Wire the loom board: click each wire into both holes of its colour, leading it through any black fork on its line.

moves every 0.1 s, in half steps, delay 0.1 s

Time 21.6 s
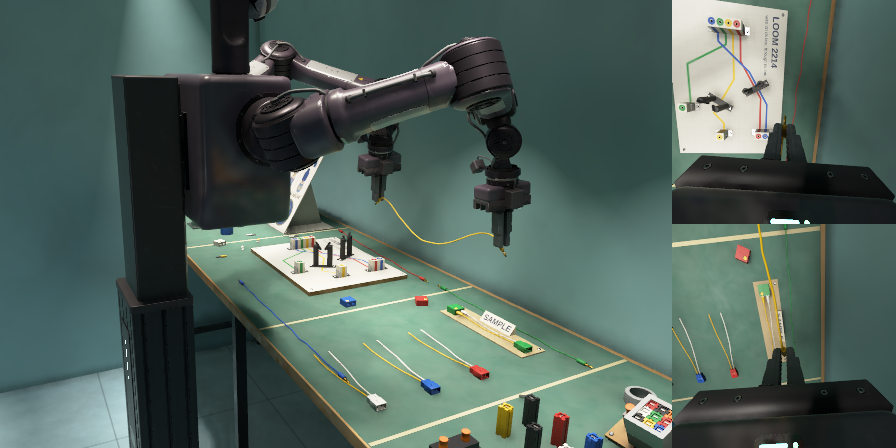C515 R588590539503599509591493541007e552507463 L532589642504600509587492549007e454501649

R443480494540514523500 L457480467455482478500
R448488500532512520500 L464486464456482479500
R452494505526510516500 L471494465460484481500
R463496508517506510500 L483500473469488485500
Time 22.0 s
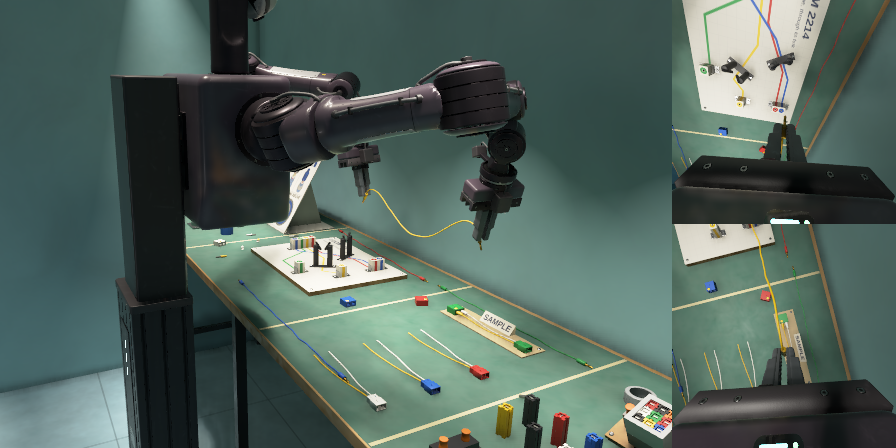C515 R576586538490593536595498530007e546515446 L523585634522595478578497563007e432511657

R475498507510504507500 L491500481481492489500
R488500504 L495500489491496496500
R496500499
hold
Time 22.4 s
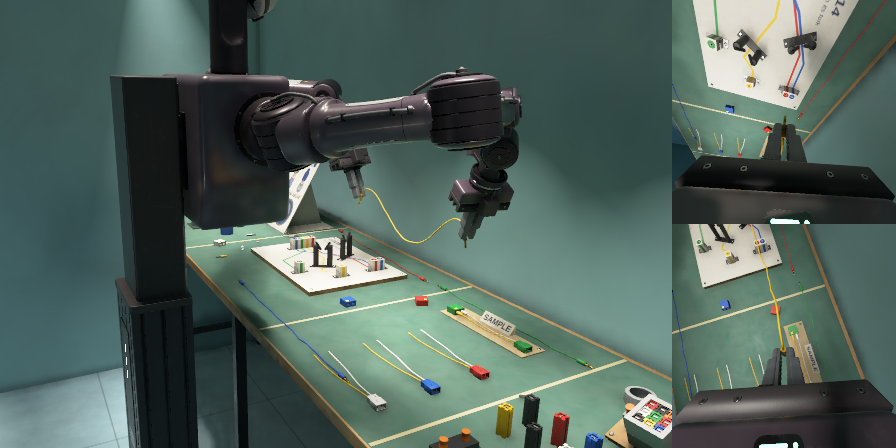C515 R571586539487590542596501527007e545517444 L521586631529590467575501567007e426515658

hold
L496498499501500498500
hold
L498498499
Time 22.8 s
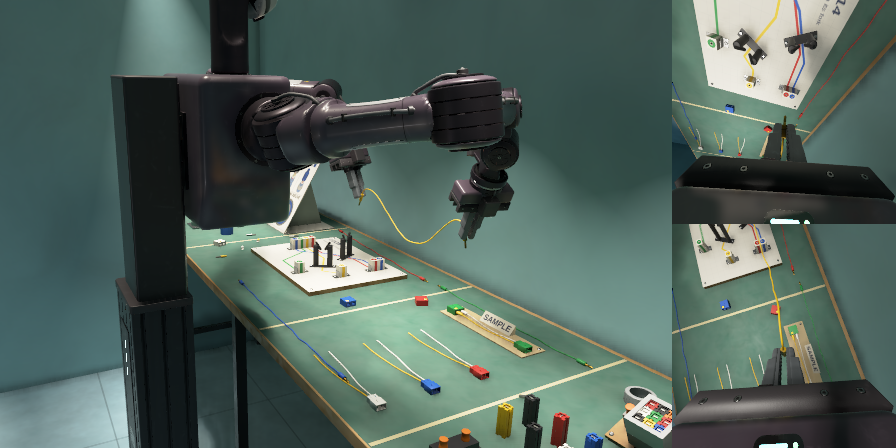C515 R572586539487590542596501527007e545517444 L521586631529590467575500567007e426515658

R500500500
hold
hold
hold
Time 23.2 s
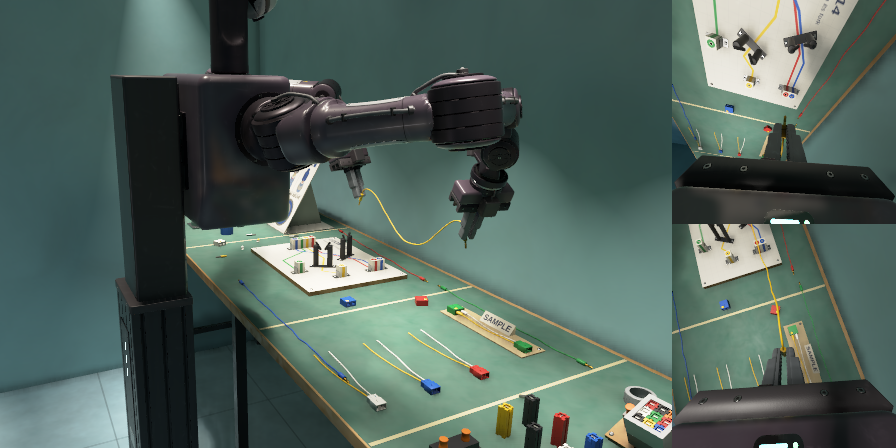C515 R572586539487590542596501527007e545517444 L521586631529590467575500567007e426515658

hold
B499501500
B492507500
B482516500
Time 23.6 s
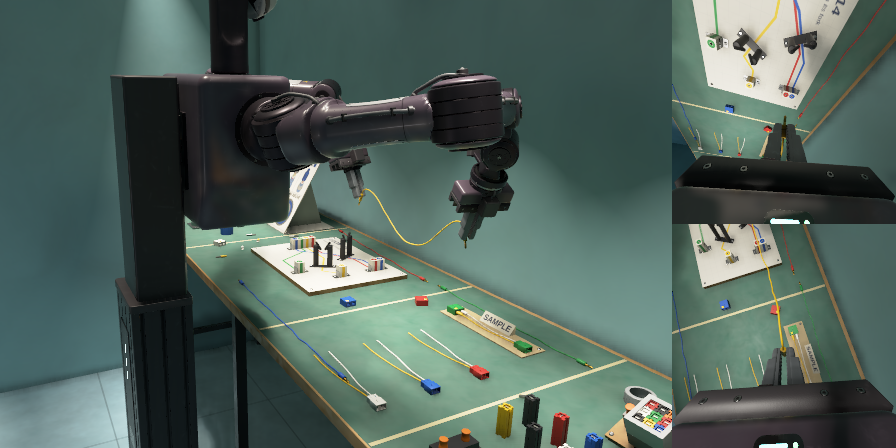C515 R571586539487590542596501527007e543517444 L521586631529590468575500567007e424515658

R490496500501500498500 B471525500
B463532500
B458537500
B456539500
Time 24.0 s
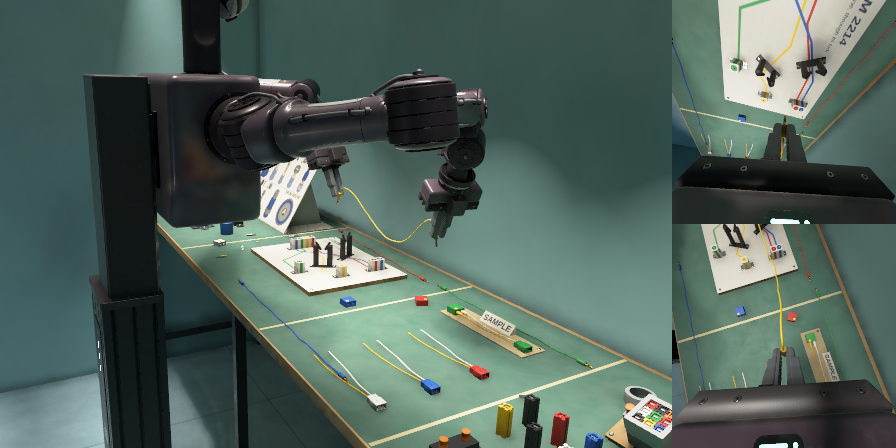C515 R550586544488590543596500527007e523517448 L499585636529590468575500567007e404515663

B458537500
B463533500
B470526500
B479518500
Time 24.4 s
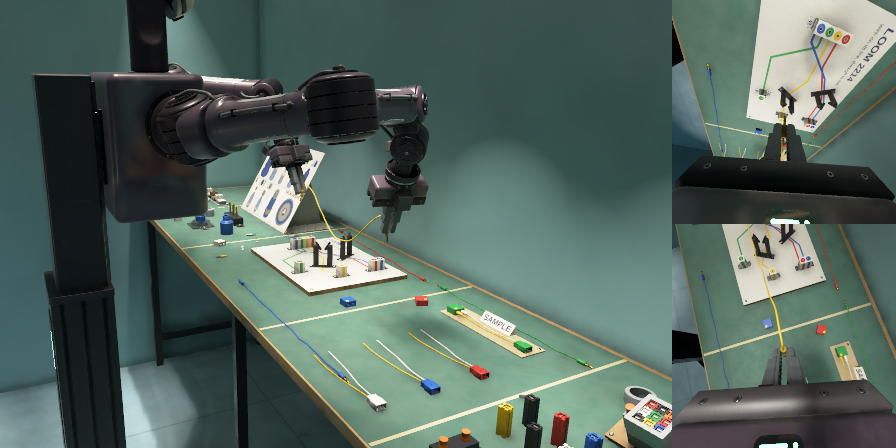C515 R528586549488590542596500527007e501517453 L477586641529590467575500567007e383515668

B490508501
B498506500
B500515500
B498529499
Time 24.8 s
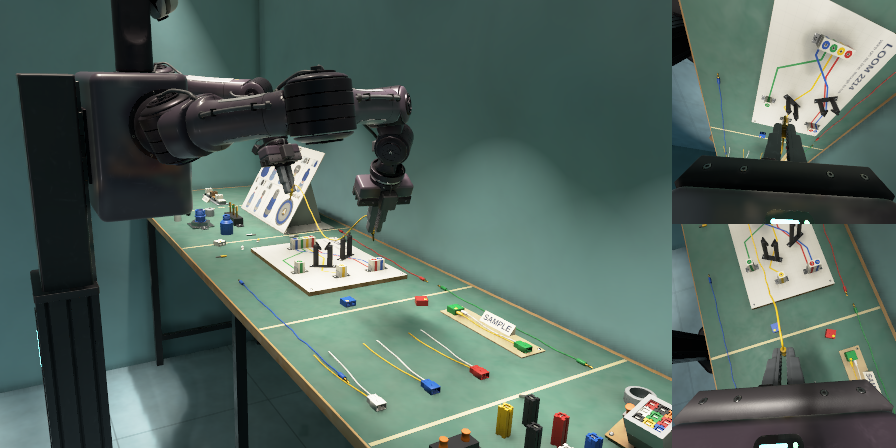C515 R525587551487589543596501527007e497517456 L475586643529590468575500567007e379514671

B495541499
R482488512 B493550499
B493555500
B494554499
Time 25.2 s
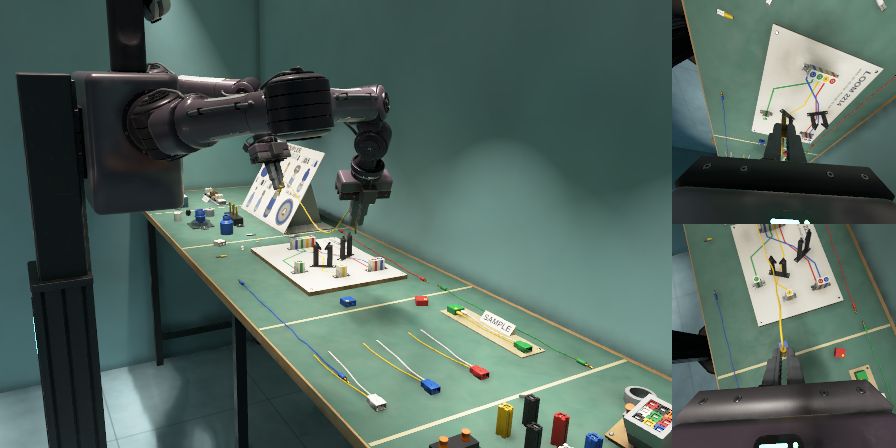C515 R511585569488590543596500527007e484517473 L460585661529590467575500567007e365515688

B494549499
B495541499
B497529499
B499516500
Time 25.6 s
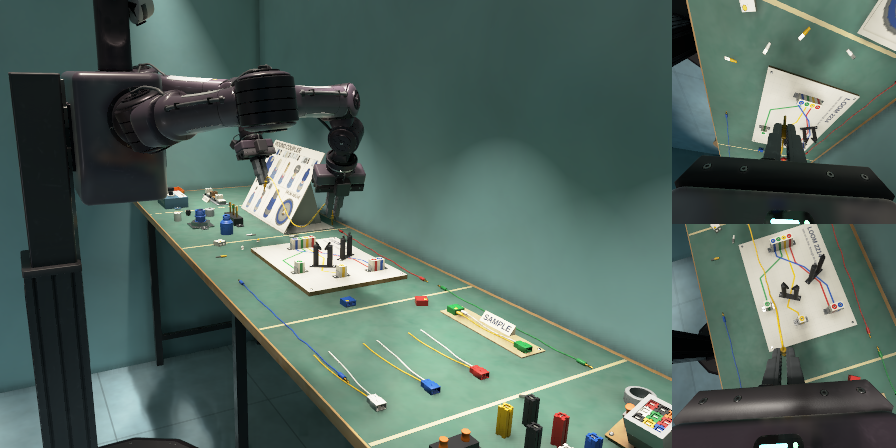C515 R501586584488590542596500527007e473517488 L451586677529590467575500566007e356515703

hold
hold
hold
hold
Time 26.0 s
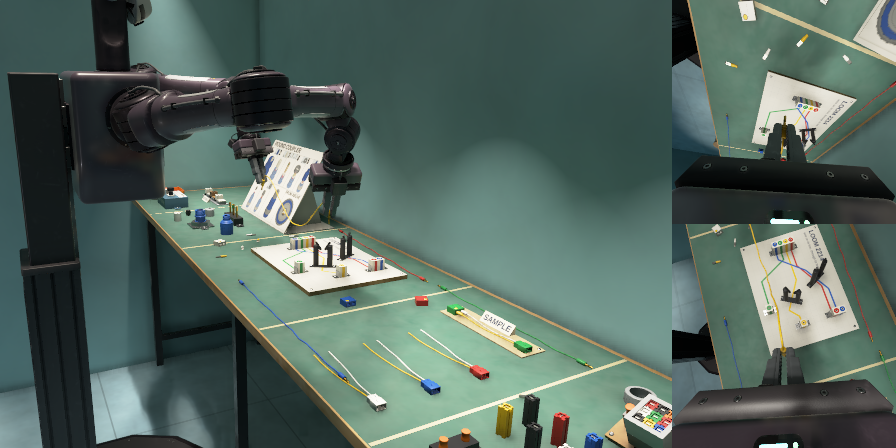C515 R501586584488590543596500527007e473517489 L451585676529590467575500566007e355514704

hold
hold
hold
hold
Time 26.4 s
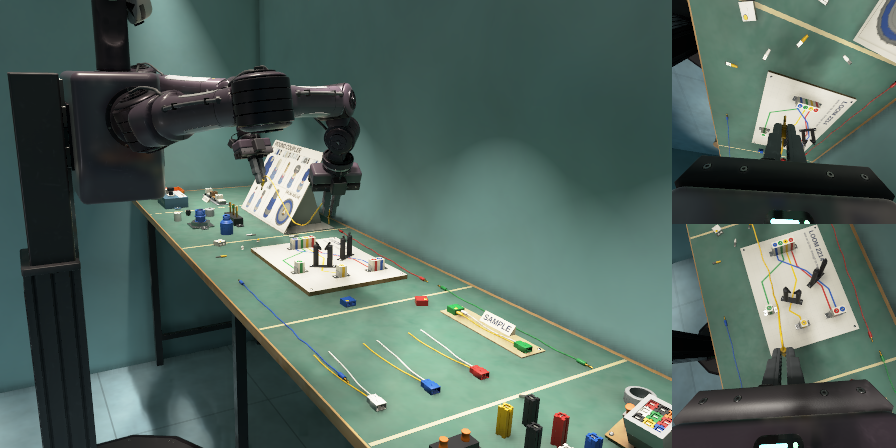C515 R500586585488590543596500527007e473517489 L450586677529590467575500566007e355515704

hold
hold
hold
hold
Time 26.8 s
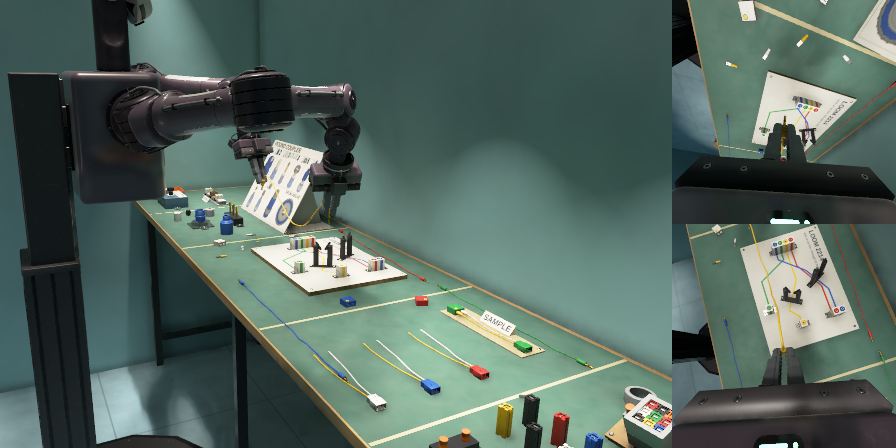C515 R500586585488590543596500527007e473517489 L450586677529590467575500566007e355515704

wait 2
L501500498
R501502496500504500500 L514502500500504500500
R504506491500508500500 L532506503500508500500
R513514485500514500500 L557514506500514500500
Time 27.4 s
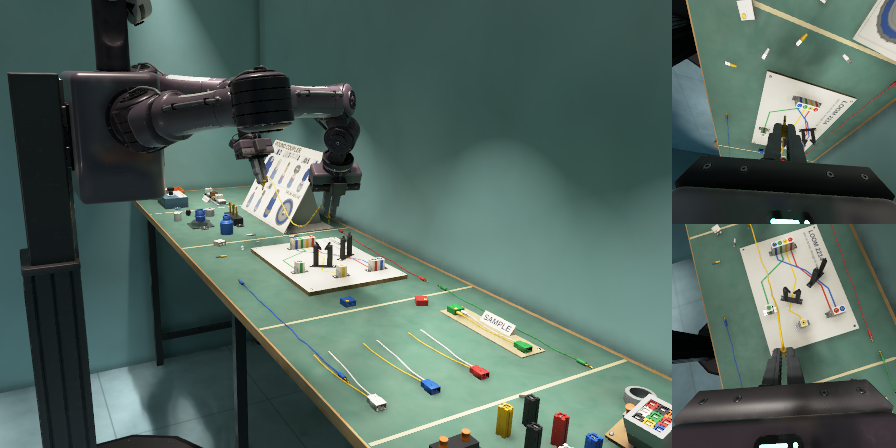C515 R501586584489590543597500525007e472518488 L453586677528590467576500565007e360514704

R520522482500518500500 L576522510500518500500
R525532488500514500500 L574530510501514498500
R530538496500508500500 L557536509501508498500
R531540505501504498500 L544542511
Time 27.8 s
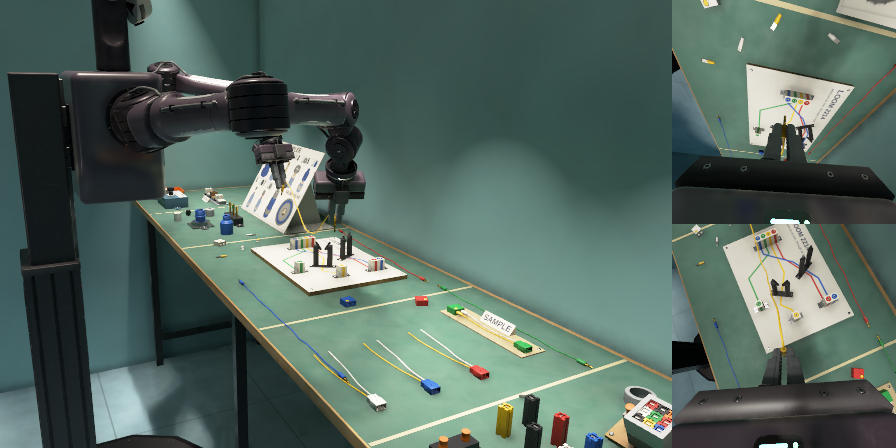C515 R506593582493590544599501515007e472520488 L468592679524590464583500556007e378513701

R530542509 L534544511
R530544509 L529544511e546514486
R529546508 L527546510
R517548507 L518548505
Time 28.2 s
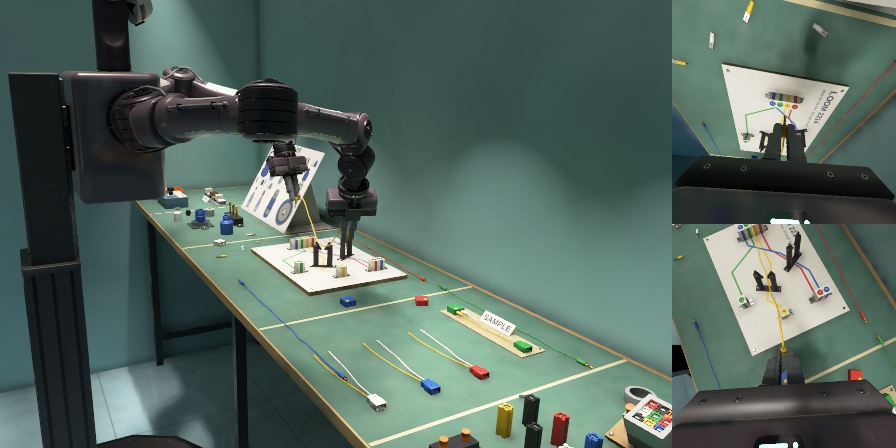C515 R513602584494590544599500513007e476522493 L477602682524590463583500555007e387517699

R504546508 L506548499498498499500
R493534520507502500500 L500536490495492494500
R483520537516502502500 L500522483488486489500
R477504557525502503500e504514508 L504508473482480485500
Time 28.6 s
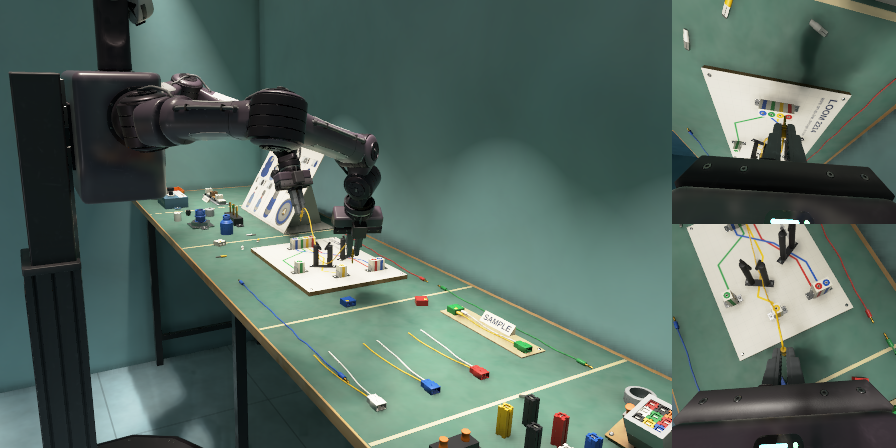C515 R514612587494588547599500513007e478526495 L479612681528588462581500559007e386523700

R478494573529502504500 L509496470477474481500
R480492574529502504500 L512494472475472480500
R481498565527502504500 L512498476478476482500
R488510545520500502500 L505512482485484487500
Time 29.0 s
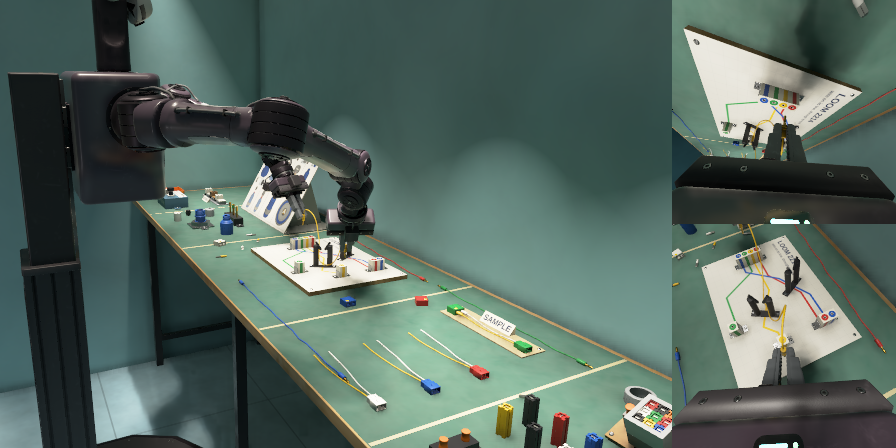C515 R510612602492576565599501511007e479530497 L481612675547576455568501573007e375532703

R493524524512500501500 L504524488491490491500
R496526509 L500526493
R499522502 L500520497498498499500
R498512499 L497512500
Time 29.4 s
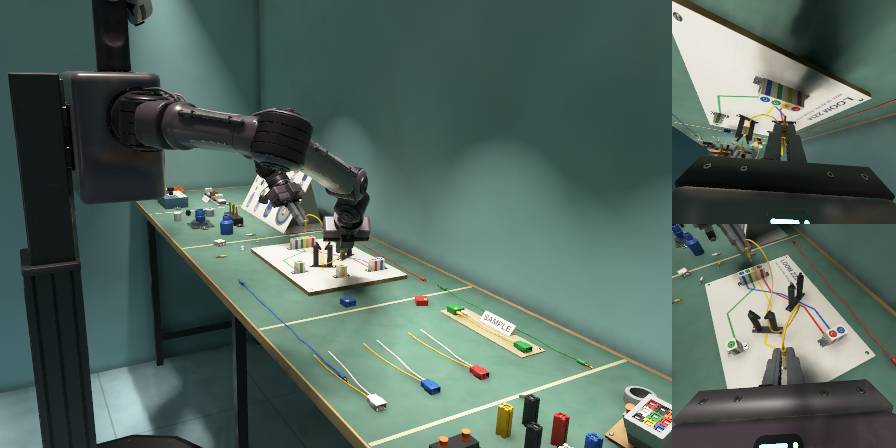C515 R509616608492571570599501511007e480534499 L482617673554571454564502577007e374536704

L497504500
hold
hold
hold
hold
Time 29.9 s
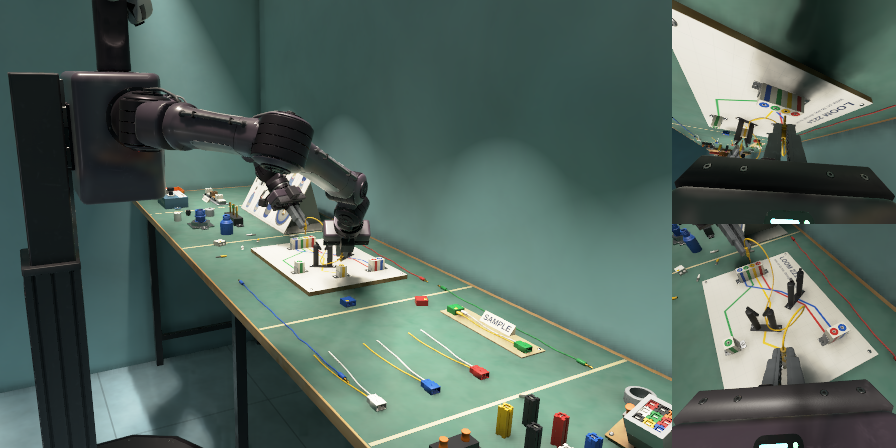C515 R509618608492571570599501511007e480534499 L482618673554571454563502577007e374536703

hold
hold
hold
L501498498
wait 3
R498502499 L498502499e511496498
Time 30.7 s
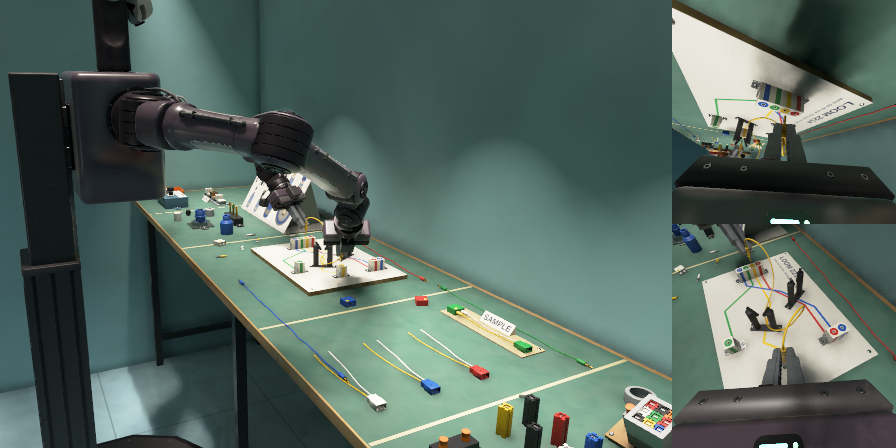C515 R509618608492571570599501511007e480534499 L483618673554571454563502577007e375536703

R500506500 L498504499500502500500
R500510500 L498506499
R498510499 L498508499
R498508499 L498510499
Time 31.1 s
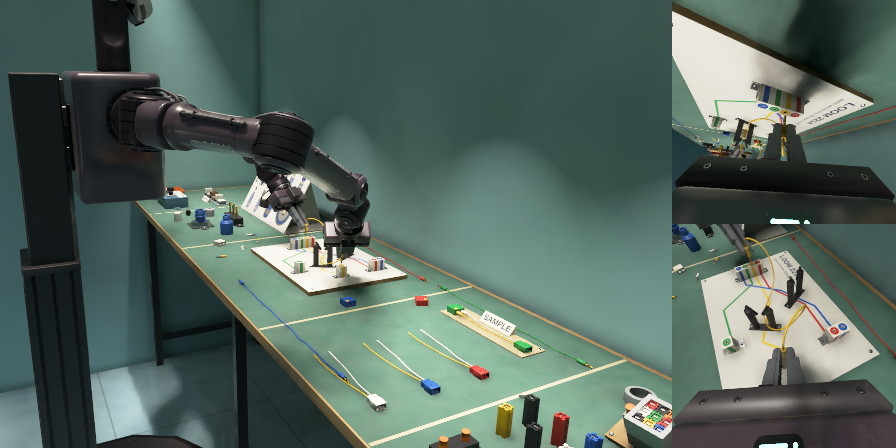C515 R509619608491571570599501511007e480535500 L483619673553571453564502577007e376536703

R498506499 L498508499
R498506499
hold
hold
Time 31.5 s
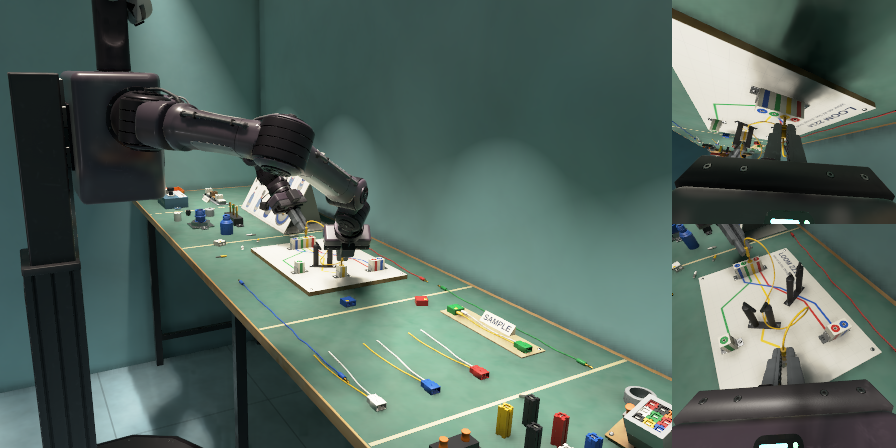C515 R509621608492571570599500511007e480536500 L483621673553571453564502577007e376537703

hold
R498508499 L498508499
R498516499 L498516499502500501500
R497514500496500499500 L498514499509500509500
